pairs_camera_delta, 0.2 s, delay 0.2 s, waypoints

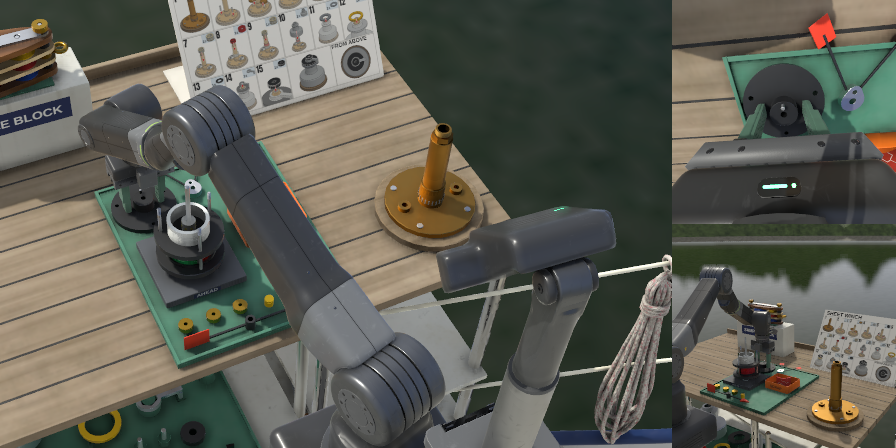R -353 -45 2051, -7 65 76, 89 -31 34, 52. Base. Camera 1580, 6 -65 -76

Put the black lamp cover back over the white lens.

position x=+0 y=+0 z=-1 rotation rx=-0.1 ry=+0.6 rz=+0.7 grip=-52 | base forward=+0 left=+0 turn_left=+0.0
